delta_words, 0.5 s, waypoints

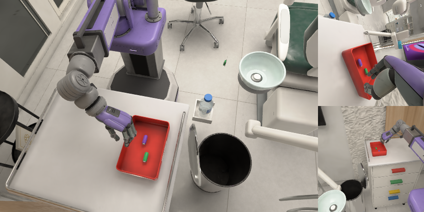R -171 645 202, -8 87 -50, 100 8 -2, 20, tips 15 30 121, 21 65 123, 4 65 123, -12 66 120, -27 67 108. Camera 1648, -7 90 44, 100 8 0

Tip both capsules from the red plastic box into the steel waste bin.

R down 31 near 1 open 1t500500500i500500500m500500500r500500500l500500500
